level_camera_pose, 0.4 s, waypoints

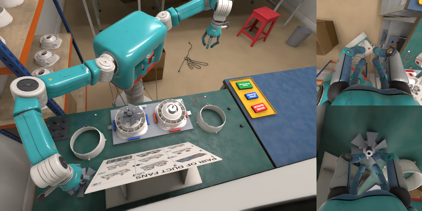R -271 697 82, 0 100 0, -5 0 100, 28, tips 0 -21 123, 21 0 123, 0 21 123, -21 0 123. L 347 584 826, 0 100 -1, 91 0 -42, 27, tips 0 20 123, 21 0 123, 0 -20 123, -20 0 123. Base. Camera 764, 5 84 54, 100 -6 0
R432674270500600500495500600028t500500500i500500500m500500500r500500500 L587646457500600499591500458027t500500500i500500500m500500500r500500500 B500500500

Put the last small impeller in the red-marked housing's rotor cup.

R432684270500600500495500600028i501500500 Lt500501500i501500500m500499500r499500500
